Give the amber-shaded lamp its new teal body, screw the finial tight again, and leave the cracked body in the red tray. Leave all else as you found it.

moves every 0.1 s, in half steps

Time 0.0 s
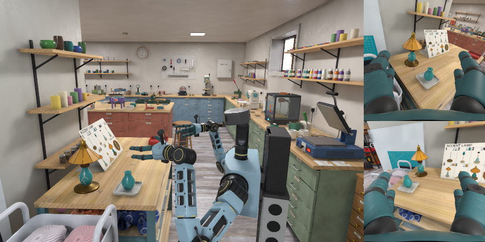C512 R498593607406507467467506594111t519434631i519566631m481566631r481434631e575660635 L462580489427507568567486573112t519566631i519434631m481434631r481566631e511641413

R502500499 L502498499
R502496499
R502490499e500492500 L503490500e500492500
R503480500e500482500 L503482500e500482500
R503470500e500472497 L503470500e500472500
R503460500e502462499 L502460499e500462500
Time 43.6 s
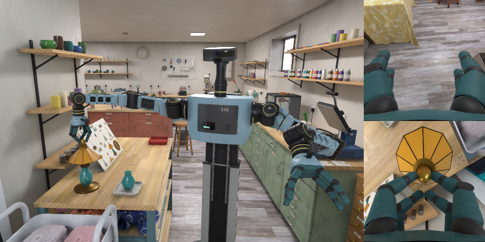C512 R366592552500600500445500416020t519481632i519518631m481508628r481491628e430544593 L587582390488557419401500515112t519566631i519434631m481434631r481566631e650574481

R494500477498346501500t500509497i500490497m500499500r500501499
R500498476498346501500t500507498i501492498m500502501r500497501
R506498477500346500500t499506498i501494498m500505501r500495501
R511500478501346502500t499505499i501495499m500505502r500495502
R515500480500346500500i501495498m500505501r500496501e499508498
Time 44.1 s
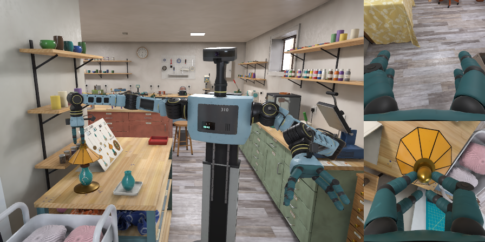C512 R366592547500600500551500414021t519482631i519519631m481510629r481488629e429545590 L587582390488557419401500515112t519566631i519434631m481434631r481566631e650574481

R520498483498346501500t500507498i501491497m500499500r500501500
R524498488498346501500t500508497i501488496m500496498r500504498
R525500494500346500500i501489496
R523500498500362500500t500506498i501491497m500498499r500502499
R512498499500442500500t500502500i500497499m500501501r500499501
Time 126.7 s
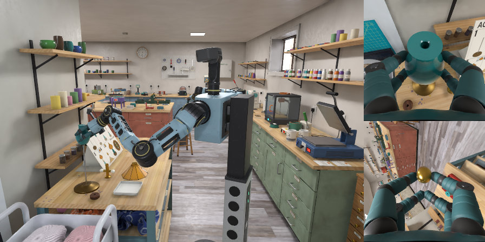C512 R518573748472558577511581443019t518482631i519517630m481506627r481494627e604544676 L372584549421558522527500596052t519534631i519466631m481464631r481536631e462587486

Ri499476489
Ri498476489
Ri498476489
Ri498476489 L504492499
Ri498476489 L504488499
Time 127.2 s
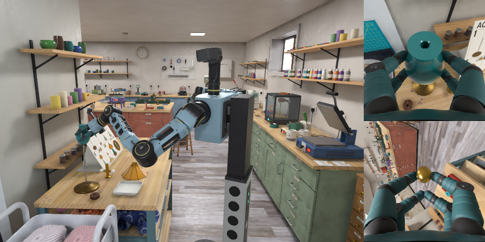C512 R518573748472558577511581443019t519482631i519517630m481506627r481494627e604544676 L372584549421558522527500596052t519534631i519466631m481464631r481536631e462586487

Ri498476489 L503488498
Ri498476489 L501490494
Ri498476489
Ri498476489
Ri498476489
Ri498476489
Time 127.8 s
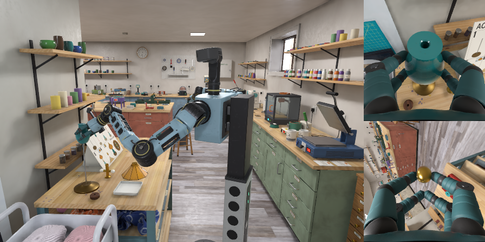C512 R518573748472558577511581443019t519482631i519517630m481506627r481494627e604544676 L372583549421558522527500596052t519534631i519466631m481464631r481536631e462586487

Ri498476489
Ri498476489
Ri498476489
Ri498476489 L502500496
Ri498476489 L502504496
Ri498476489 L503508498
Ri498476489 L503508498
Ri498476489 L503510498
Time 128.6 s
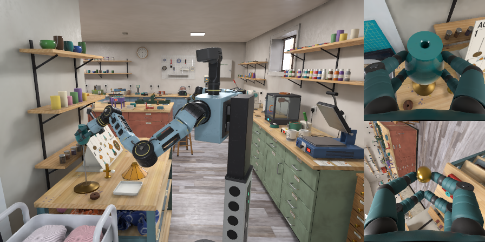C512 R518573748472558577511581443019t519482631i519517630m481506627r481494627e604544676 L372584549421557522527500596052t519534631i519466631m481464631r481536631e462587486

Ri498476489 L503508498
Ri498476489
Ri498476489
Ri498476489
Ri498476489
Ri498476489
Ri498476489
Ri498476489 L503506498
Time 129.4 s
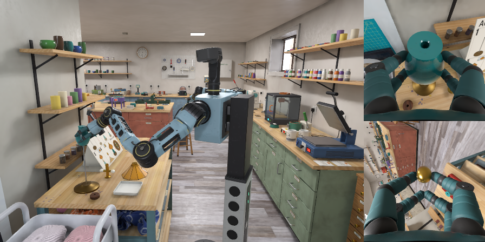C512 R518573748472558577511581443019t519482631i519517630m481506627r481494627e604544676 L372586549421558522527500596052t519534631i519466631m481464631r481536631e463587486

Ri498476489 L503520498
Ri499476489 L503548498
Ri499476489 L503578498
Ri499476489 L503604498e530530494
Ri499476489 L503620498e533532494
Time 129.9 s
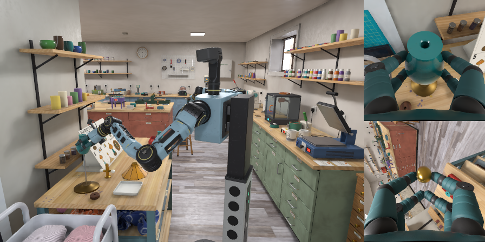C512 R518573748472558577511581443019t519482631i519517630m481506627r481494627e604544676 L371600549421558522527500596052t519534631i519466631m481464631r481536631e466591485

Ri499476489 L503624498e533532499
Ri499476489 L505628497e532534504
Ri499476489 L505628497e530534511
Ri499476489 L506628498e527534518
Ri499476489 L506618498e522532521
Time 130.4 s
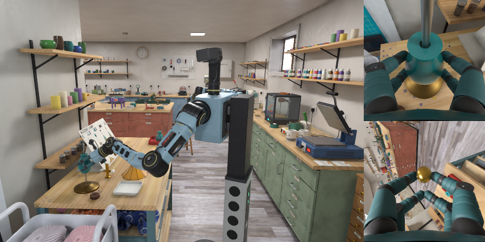C512 R518573748472558577511581443019t519482631i519517630m481506627r481494627e604544676 L371627549421558523527500596052t519534631i519466631m481464631r481536631e473598486

Ri499476489 L506604498e519528523
Ri499476489 L506580498e514522520
Ri499476489 L503558498t500489498i500517496m500519497r500481497e509514516
Ri499476489 L503534498t500495499i500508499m500509499r500492499
Ri499476489 Lt500501500i500499500m500499500r500501500
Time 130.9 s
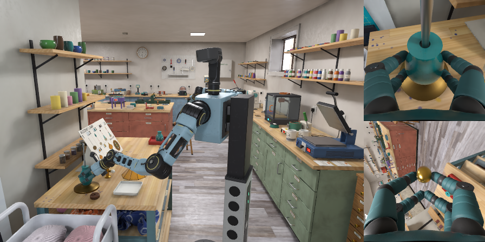C512 R518573748472558577511581443019t519482631i519517630m481506627r481494627e604544676 L372642549421557523527500596053t519535630i519465631m481463631r481537631e476602490

Ri499476489 Lt500503500i500497500m500497500r500503500
Ri499476489 Lt500504500i500496500m500496500r500504500
Ri499476489 Lt500512500i500488500m500489500r500511500
Ri499476489 Li500487500r500509500
Ri499476489 Lt500507500i500491500m500494500r500506500
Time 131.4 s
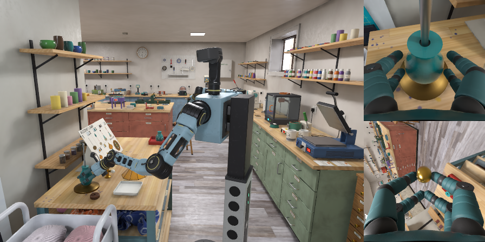C512 R518573748472558577511581443019t519482631i519517630m481506627r481494627e604544676 L372642549421557522527500596077t519547631i519454631m481453631r481546631e476602490

Ri499476489 Li500497500
Ri499476489
Ri499476489
Ri499476489
Ri499476489
Ri499476489
Ri499476489
Ri499476489
Ri499476489
Ri499476489
Ri499476489
Ri499476489
Ri499476489 L499498498
Ri499476489
Ri499476489
Ri499476489 L500500497
Ri499476489
Ri499476489
Ri499476489 L505498497t499505500i500495500m500495500r500505500
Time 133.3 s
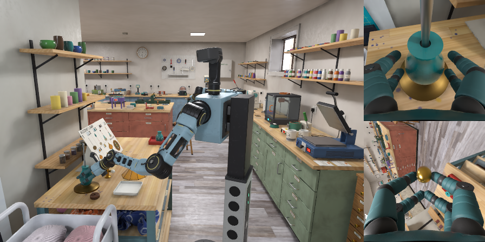C512 R518573748472558577511581443019t519482631i519517630m481506627r481494627e604544676 L372642549421557522527500596078t519547631i519453631m481453631r481547631e476602490

Ri499476489 L511492495
Ri499476489 L523482491i500496500
Ri499476489 L541470486
Ri499476489 L557462480t500490500i500508500m500509500r500491500
Ri499476489 L564464472500498500500t500487500i500511500m500512500r500488500
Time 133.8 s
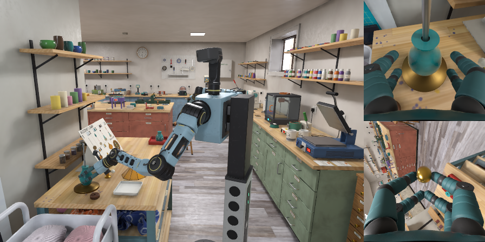C512 R518573748472558577511581443019t519482631i519517630m481506627r481494627e604544676 L377638547421557522527500596085t518550631i519449631m481449631r481550631e479602485

Ri499476489 L564474465500496500500t500487500i500511500m500512500r500488500e538488446
Ri499476489 L560496450500494500500t500494500i500509500m500505500r500495500
Ri499476489 L560518436500492500500t500497500i500504500m500505500r500495500
Ri499476489 L563532419499488498500i500501500m500502500r500498500
Ri499476489 L566538412499488498500t500494500i500506500m500508500r500492500e570486446
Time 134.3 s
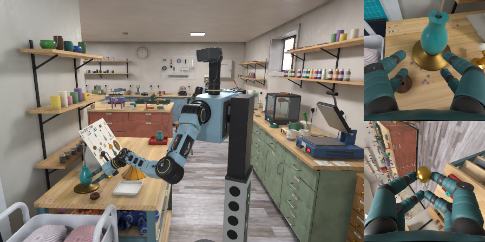C512 R518573748472558577511581443019t519482631i519517630m481506627r481494627e604544676 L390638536421558519523500597061t518538631i519461631m481461631r481539631e490600474

Ri499476489 L564538414499488498500t500498500i500502500m500502500r500498500e569484452
Ri499476489 L556534424500488500500t500501500e561486462
Ri499476489 L543526443t500502500
Ri499476489 L528518460498494501500
Ri499476489
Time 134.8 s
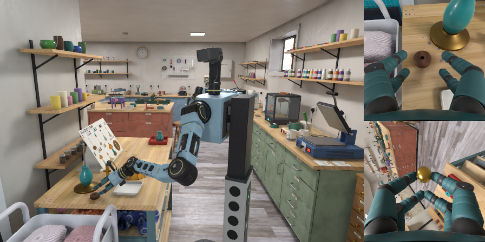C512 R518573748472558577511581443019t519482631i519517630m481506627r481494627e604544677 L401644522420558514517500599057t518537631i519463631m481464631r481536631e502597466

Ri499476489
Ri499476489
Ri499476489
Ri499476489
Ri499476489
Ri499476489 L497502500
Ri499476489 L490506500502498499500
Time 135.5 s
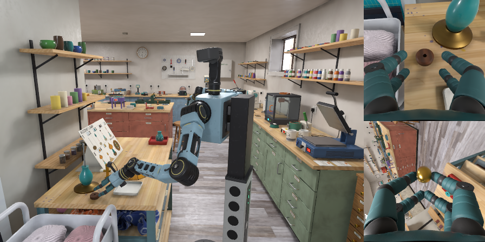C512 R518573748472558577511581443019t519482631i519517630m481506627r481494627e604544677 L401645521419558513516500599057t518537631i519463631m481464631r481536631e503597466

Ri499476489 L477516502
Ri499476489 L463524506
L454530508500500497500
L451530507
L457524505
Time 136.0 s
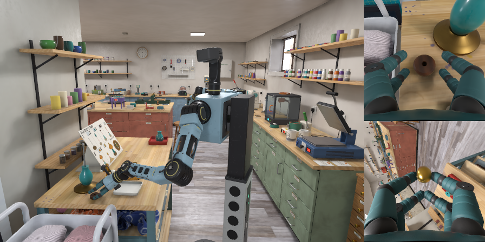C512 R518573748472558577511581443019t519482631i519517630m481506627r481494627e604544677 L393650523420559512515500599057t518537631i519463631m481464631r481536631e497601471

L468518503
L481510501
hold
hold
Lt500498500i500502500m500502500r500498500
Lt500488500i500512500m500512500r500488500
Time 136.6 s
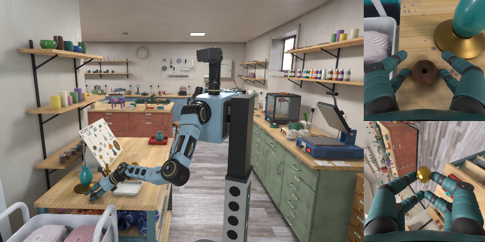C512 R518573748472558577511581443019t519482631i519517630m481506627r481494627e604544677 L389652523420559512515500599057t518536631i519463631m481464631r481536631e494602474

hold
Lt500493500i500508500m500508500r500492500
Li500504499m500505499r500495499
Lt500496498i500508497m500512497r500489497
Lt500492497i500514495m500518495r500482495
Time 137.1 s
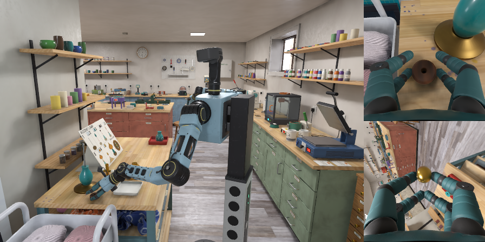C512 R518573748472558577511581443019t519482631i519517630m481506627r481494627e604544677 L389652523420559512515500599035t518526631i519475631m481470631r481529631e494602474

hold
Lt500496499
Li500503499
hold
Li500500501
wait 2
L502488499t500503501i500496501m500513497r500488497e495492493
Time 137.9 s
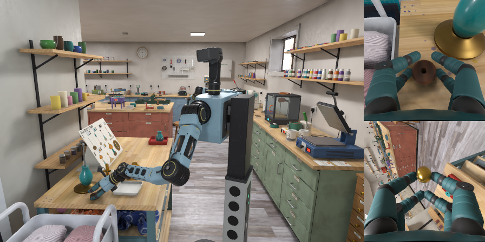C512 R518573748472558577511581443019t519482631i519517630m481506627r481494627e604544677 L389652523420559512515500599017t518519628i519486628m481471631r481529631e494602474

L500470500501500502500t500501500i500499500m500515496r500485496e492486486
L494442499500502503500t500499500m500517496r500484496e487476478
L487416499i500502500e479466473
L477390502t500499500e465456471
L467376506500502500500i500501500e454452476
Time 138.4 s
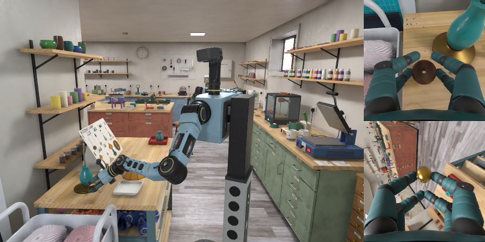C512 R518573748472558577511581443019t519482631i519517630m481506627r481494627e604544677 L387639524420558513516500599017t518519629i519486628m481471631r481529631e491597469

L460370509500504500500e446450482
L458368510e446452489
L458366513500504500500e444454497
L460366516501504502500e443458506
L458368520500506500500
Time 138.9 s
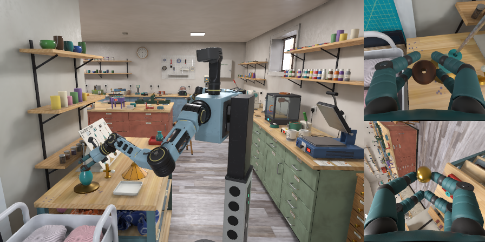C512 R518573748472557577511581443019t519482631i519517630m481506627r481494627e604544677 L379612526420558514518500598017t518519629i519486628m481471631r481529631e479587467

L458370524500506500500
L458372534500506500500
L462376546501508502500
L468396562501508502500
L476420573501508502500
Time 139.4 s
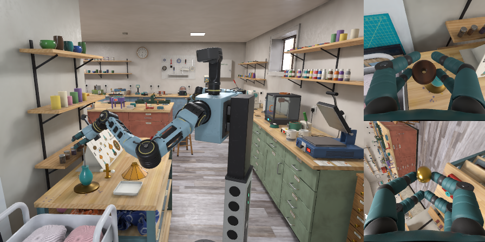C512 R518573748472558577511581443019t519482631i519517630m481506627r481494627e604544677 L370587535421559518522500597017t518519629i519486628m481471631r481529631e466582476

L489458579501508502500
L501490578501508502500
L506514557e487508534
L507524534
L505520514500502500500
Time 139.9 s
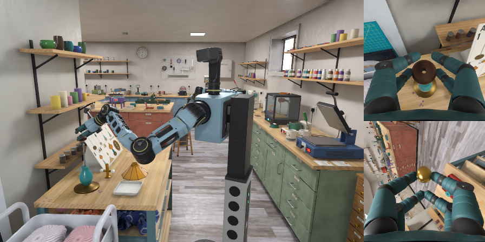C512 R518573748472558577511581443019t519482631i519517630m481506627r481494627e604544676 L369584549421558521526500596017t518519629i519486628m481471631r481529631e460583486

hold
L502504499
hold
hold
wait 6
L503502498
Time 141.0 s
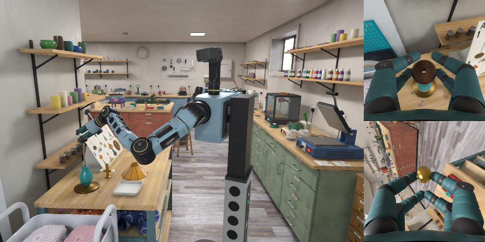C512 R518573748472558577511581443019t519482631i519517630m481506627r481494627e604544676 L369585550422558522527500596017t518519629i519486628m481471631r481529631e460584487

L503506498
L503508498
L502510499
L500510497
L500510497
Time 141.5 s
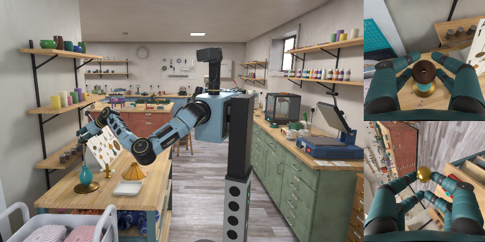C512 R518573748472558577511581443019t519482631i519517630m481506627r481494627e604544676 L369587550422559522527500596017t518519629i519486628m481471631r481529631e461584487

L502510496
L502510496
L503510498
L502508499
L502506499
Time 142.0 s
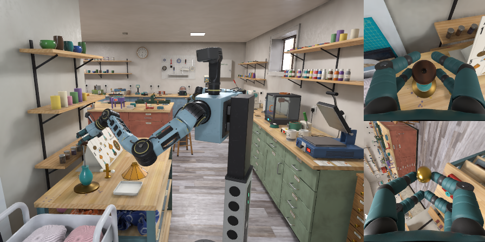C512 R518573748472558577511581443019t519482631i519517630m481506627r481494627e604544676 L369589550422558522527500596017t518519629i519486628m481471631r481529631e462585486

hold
hold
hold
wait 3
L500510497
L502526496
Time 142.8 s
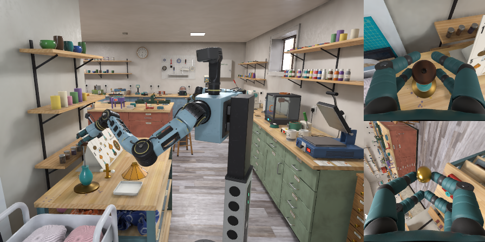C512 R518573748472558577511581443019t519482631i519517630m481506627r481494627e604544676 L369591550422559522527500596017t518519629i519486628m481471631r481529631e462585486

L502554496
L503578498
L502602499e524528496
L502610499
L503604498
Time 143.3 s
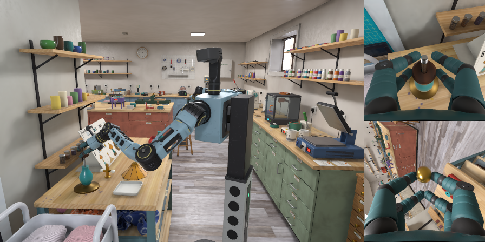C512 R518573748472558577511581443019t519482631i519517630m481506627r481494627e604544676 L369609550422558522527500596017t518519629i519486628m481471631r481529631e466590485

L503588498
L503566498
L502544496
L503524498t500504501i500496501m500512497r500489497
Lt500510502i500487502m500503499r500498499
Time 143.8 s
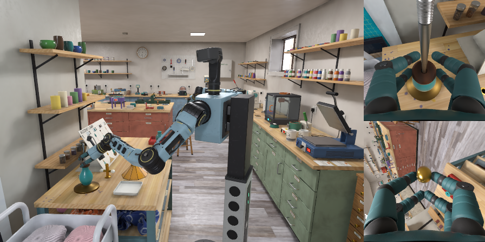C512 R518573748472558577511581443019t519482631i519517630m481506627r481494627e604544676 L369620550422558522527500596018t518519629i519486628m481471631r481529631e469594486

Lt500514502i500481503m500496500r500504500
Lm500495500r500505500
hold
hold
Lm500499500
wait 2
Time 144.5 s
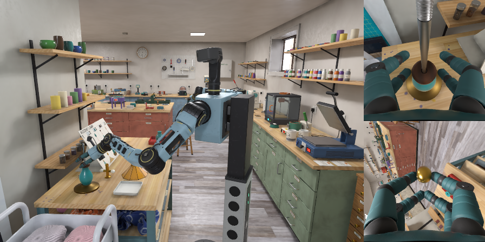C512 R518573748472558577511581443019t519482631i519517630m481506627r481494627e604544676 L369620550422558522527500596050t518533631i519467631m481466631r481534631e469595486

L509494496t500504500i500496500m500497500r500503500
L521488492
L539476490m500497500
L555470491t500493500i500507500m500506500r500494500e520490462
L561470506501502502500t500488500i500512500m500512500r500488500e515494470
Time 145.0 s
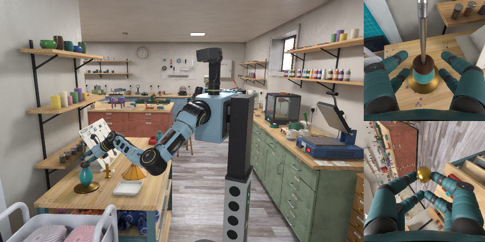C512 R518573748472558577511581443019t519482631i519517630m481506627r481494627e604544676 L374617549422558522527500596055t518536631i519465631m481464631r481536631e471594483

L560478529501504502500t500488500i500512500m500512500e511502488
L559488559500506500500t500498500i500504500m500505500r500495500e504516517
L560496585500508500500t500494499i500510498m500510498r500490498e500526539
L563504600503512500500t500499500i500503500m500503500r500498500e500532549
L565514603503514500500t500494499i500509498m500509498r500492498e503532549
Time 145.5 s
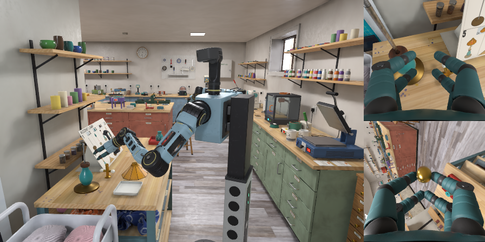C512 R518573748472558577511581443019t519482631i519517630m481506627r481494627e604544677 L388615563423558526532500595029t518524630i519478630m481478631r481522630e473597485

L559530591501516502500t500499500i500502500m500502500r500499500e509530540
L550546575501518502500t500500501i500498501m500498501r500502501e515526531
L537566552502518503500e518522519
L525576536504516502500i500496501m500496501r500503501e520520511
L514568520501512502500
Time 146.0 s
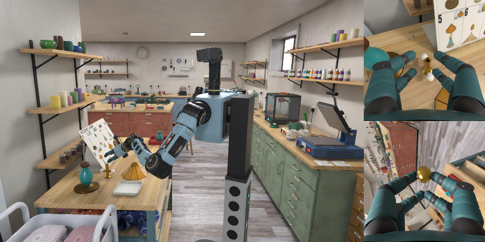C512 R518573748472558577511581443019t519482631i519517630m481506627r481494627e604544676 L396627577425556536543500590030t518523631i519477631m481477631r481523631e476602491

L510552510
L505528504500504500500
L503512500
hold
hold
hold
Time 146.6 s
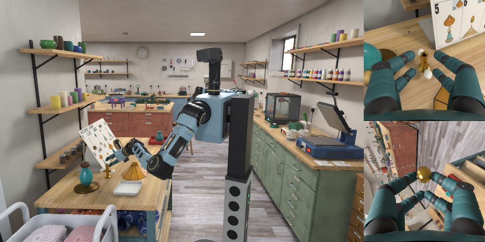C512 R518573748472558577511581443019t519482631i519517630m481506627r481494627e604544676 L397632579426556537545500589031t518523631i519477631m481477631r481523631e477604492

L491504501
L480510507
L463518514
L455524519
L455524519
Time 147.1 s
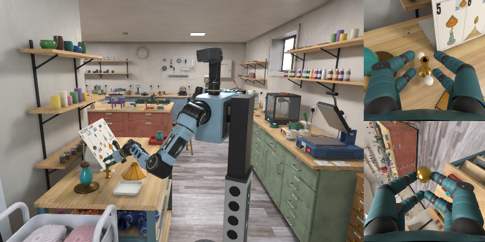C512 R518573748472558577511581443019t519482631i519517630m481506627r481494627e604544676 L393634580426556537545500589031t518523631i519477631m481477631r481523631e475604496

L465520517
L480510509
hold
hold
Lt500494500i500505500m500506500r500495500
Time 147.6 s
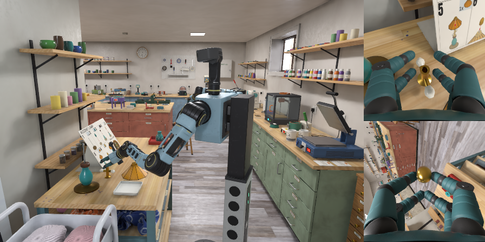C512 R518573748472558577511581443019t519482631i519517630m481506627r481494627e604544676 L387637583426556537545500589031t518523631i519477631m481477631r481523631e473604501

hold
Lt500494500i500505500
Lt500494500i500505500m500506500r500495500
Lt500494500i500505500m500506500r500495500
Lt500494500i500505500
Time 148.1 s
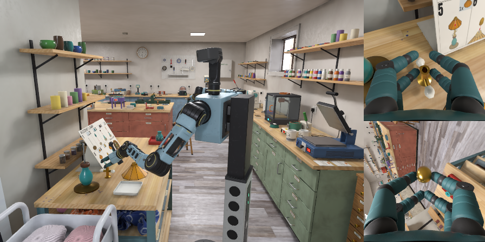C512 R518573748472558577511581443019t519482631i519517630m481506627r481494627e604544676 L387637583426556537545500589015t518514632i519483631m481485631r481517631e474604501

Lt500494500i500505500m500506500r500495500
Lt500494500i500505500m500501500r500501500
Lt500494500i500505500m500500499r500501500
Lt500495500i500505500m500500499
Li500505500r500499500
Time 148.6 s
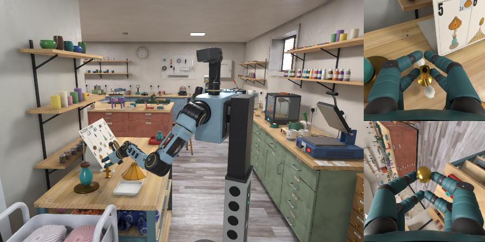C512 R518573748472558577511581443019t519482631i519517630m481506627r481494627e604544676 L387637583426556537545500589000t518506632i519490631m481485632r481517631e474604501

Li500505500
Lt500497499i500503499m500504499r500496499
Lt500495498i500505498m500506498r500494498
Li500504497
Lt500495498i500505497m500507498r500494498
hold
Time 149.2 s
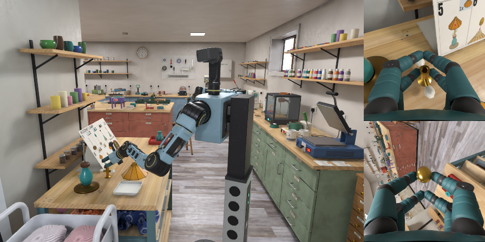C512 R518573748472558577511581443019t519482631i519517630m481506627r481494627e604544676 L387637583426556537545500589000t518504631i519491631m481486631r481516631e474604501

L500492497i500506498
L500482497m500506498e491490494
L500458493
L500432486i500505498
L498406472t500497498
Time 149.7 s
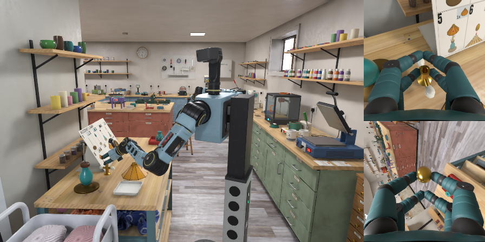C512 R518573748472558577511581443019t519482631i519517630m481506627r481494627e604544676 L387632582426556537545500589000t518504631i519491631m481487631r481516631e472603499

L496390459500498500500
L495380447e475460454
L493376441500496500500e474456452
L494376439e473452455
L496376439500496500500e477454460
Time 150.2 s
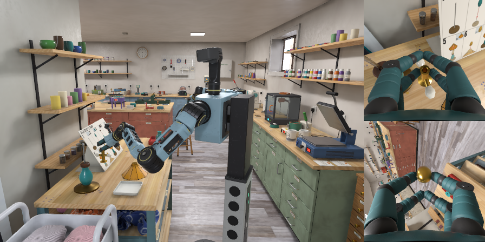C512 R518573748472558577511581443019t519482631i519517630m481506627r481494627e604544676 L386606572425556536543500590000t518504631i519491631m481487631r481516631e467595490

L496376439500496500500i500504498e479454466
L496374439500494500500t500497499e478452472
L495374437500494500500e477452474
L495374437500492500500e476452480
L491380438500492500500t500498498e476454487
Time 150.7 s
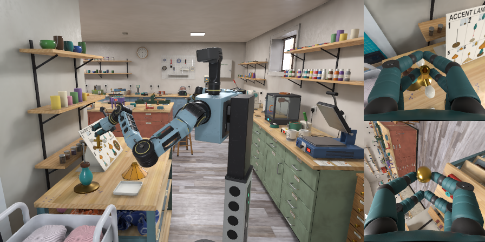C512 R518573748472558577511581443019t519482631i519517630m481506627r481494627e604544676 L385580559424556533540500592000t518504631i519491631m481487631r481516631e463585483

L484386438500490500500e475454496
L471408445500488500500i500504498e475460506
L457436457500486500500
L442472470500486500500
L431502482500486500500
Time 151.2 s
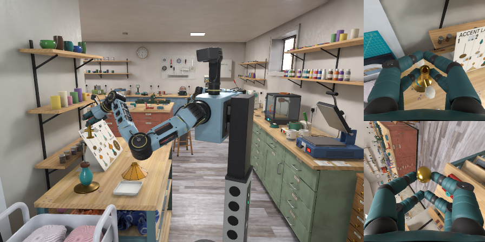C512 R518573748472558577511581443019t519482631i519517630m481506627r481494627e604544676 L376566550422557526531500595000t518505630i519492630m481487631r481516631e458578485

L435522492
L455530495501492502500
L478524496
L493516497i500503499
L500506497
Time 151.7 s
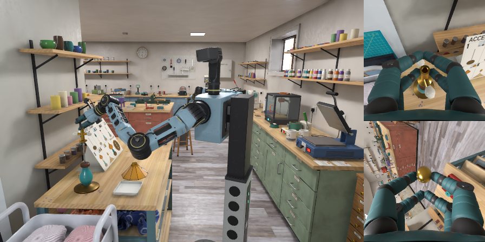C512 R518573748472558577511581443019t519482631i519517630m481506627r481494627e604544676 L369570549421556523527499596000t518504630i519492630m481487631r481516631e457579488

hold
hold
hold
hold
hold
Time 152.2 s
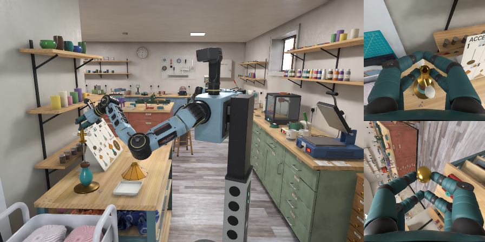C512 R518573748472558577511581443019t519482631i519517630m481506627r481494627e604544676 L369571549420556523527500596000t518504630i519492631m481487631r481516631e457579488

Lt500498499
hold
hold
hold
L502500496
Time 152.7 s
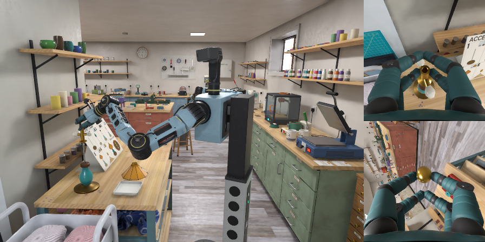C512 R518573748472558577511581443019t519482631i519517630m481506627r481494627e604544676 L369571549420556523527500596000t518505630i519492631m481487631r481516631e457579488

L502504496
L502508496
L503508498
L502508499
L502508499
